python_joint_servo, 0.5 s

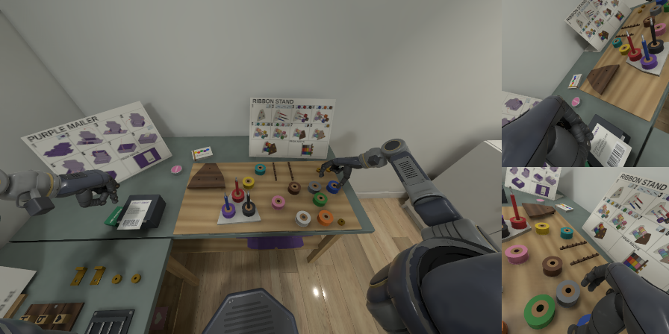R joints 69 65 -72 52 103 -81 -47, 498 -413 81, -20 35 -91, 86 51 0, 62, tips 15 8 124, 24 85 126, 6 85 126, -10 40 66, -21 39 60. L joints 78 57 -53 103 77 -95 -25, 433 349 211, 0 0 -100, -82 57 -1, 0, tips 21 -44 80, 18 -48 124, 6 -44 75, -10 -40 66, -23 -38 59. Torso joints 579. Base. Camera 112 -13 640, 67 -10 -73, -15 -99 0
right.servo_j([1.200, 1.135, -1.258, 0.909, 1.791, -1.408, -0.825])
right.gripper.move(0.062)
right.move_thumb(0.015, 0.008, 0.124)
right.move_index(0.024, 0.085, 0.126)
right.move_middle(0.006, 0.085, 0.126)
right.move_ring(-0.010, 0.040, 0.066)
right.move_little(-0.021, 0.039, 0.060)
left.servo_j([1.358, 0.993, -0.920, 1.791, 1.345, -1.657, -0.445])
left.gripper.move(0.000)
left.move_thumb(0.021, -0.044, 0.080)
left.move_index(0.018, -0.048, 0.124)
left.move_middle(0.006, -0.044, 0.075)
left.move_ring(-0.010, -0.040, 0.066)
left.move_little(-0.023, -0.038, 0.059)
torso.move(0.579)
base.move(0.000, 0.000, 0.000)

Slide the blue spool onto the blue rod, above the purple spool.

right.servo_j([1.165, 1.179, -1.229, 0.732, 1.820, -1.463, -0.936])
right.gripper.move(0.063)
right.move_thumb(0.015, 0.007, 0.124)
right.move_index(0.024, 0.086, 0.126)
right.move_middle(0.006, 0.086, 0.126)
left.servo_j([1.358, 0.992, -0.921, 1.792, 1.344, -1.657, -0.445])
left.move_index(0.018, -0.048, 0.125)
left.move_ring(-0.010, -0.041, 0.066)
